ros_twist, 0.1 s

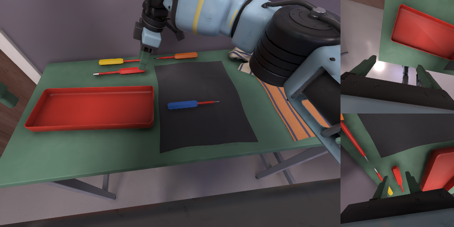R 660 35 50, -1 38 -92, -100 -1 0, 45. L 415 311 174, 0 0 -100, 0 -100 0, 110. Base. Head -7 56. Camera 214 -9 380, 55 -7 -83, -12 -99 0

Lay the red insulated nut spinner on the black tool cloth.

right_twist: {linear: {x: 0.001, y: 0.011, z: -0.030}, angular: {x: 0.00, y: 0.00, z: 0.00}}
right_gripper: {position: 0.045}
left_twist: {linear: {x: 0.000, y: 0.000, z: 0.000}, angular: {x: 0.00, y: 0.00, z: 0.00}}
left_gripper: {position: 0.110}
cmd_vel: {linear: {x: 0.000, y: 0.000}, angular: {z: 0.00}}
head: {pan: 0.00, tilt: 0.00}
